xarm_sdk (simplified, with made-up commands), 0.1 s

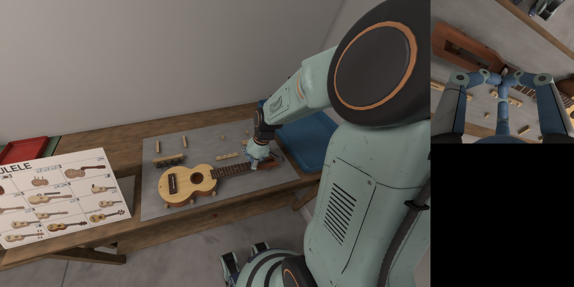R 365 -66 91, 0 -1 -100, -1 100 -1, 3, tips 0 -11 133, 7 5 133, -7 5 133. Base. Camera 48 190 667, 62 -16 -77, -26 -97 0
arm.set_servo_cartesian([365.4, -65.7, 90.7, -179.5, 0.0, -179.4])
arm.set_gripper_position(16)
arm.move_thumb(0.0, -10.8, 133.5)
arm.move_index(6.5, 5.5, 132.6)
arm.move_middle(-6.8, 5.5, 133.0)
base.move(0.0, 0.0, 0.0)

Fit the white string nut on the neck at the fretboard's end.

arm.set_servo_cartesian([365.6, -65.3, 87.2, -179.2, 0.2, -179.9])
arm.set_gripper_position(4)
arm.move_thumb(0.0, -5.9, 130.5)
arm.move_index(4.5, -0.4, 129.6)
arm.move_middle(-5.7, 0.6, 131.0)
base.move(0.0, -0.3, 0.0)
